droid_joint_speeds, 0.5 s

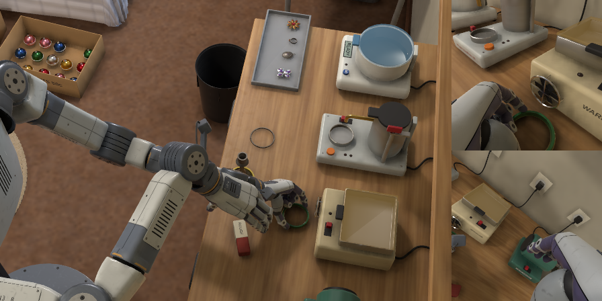R joints 93 6 -79 79 -124 90 -110, 621 71 316, 0 0 -100, 100 0 0, 96, tips 15 -12 123, 21 106 124, 4 106 125, -13 107 122, -28 104 102. L joints 33 12 -21 66 -11 -55 96, 747 246 14, 52 -30 -80, -50 -87 1, 43, tips 15 -7 124, 15 -88 125, 6 -43 72, -10 -40 64, -21 -40 58. Torso joints 741. Base. Camera 704 -595 1587, -9 54 -84, 99 17 0

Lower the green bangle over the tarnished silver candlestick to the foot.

[0.00, 0.00, 0.00, 0.00, 0.00, 0.00, 0.00, 0.00, 0.000, 0.000, 0.000, 0.000, 0.000, 0.000, 0.000, 0.000, 0.000, 0.000, 0.000, 0.000, 0.000, 0.000, 0.000, -0.05, 0.12, 0.08, 0.48, 0.18, -0.35, -0.21, 0.71, 0.000, -0.004, -0.002, 0.000, 0.000, 0.000, 0.000, 0.000, -0.009, 0.000, 0.000, -0.007, -0.001, 0.000, -0.006, 0.000, 0.000, 0.000, 0.000]
